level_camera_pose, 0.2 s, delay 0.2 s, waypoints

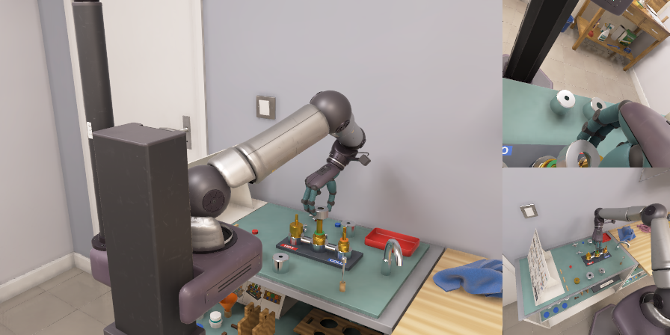R 203 565 1293, 0 100 0, -91 0 -41, 41, tips 15 16 124, 24 72 125, 7 73 125, -10 43 56, -22 42 51. Base. Camera 724, 0 32 95, 100 1 0
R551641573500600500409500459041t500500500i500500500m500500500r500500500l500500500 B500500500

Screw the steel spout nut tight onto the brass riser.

R551647573500600500409500459027t501518497i499492498m500490497l501499501
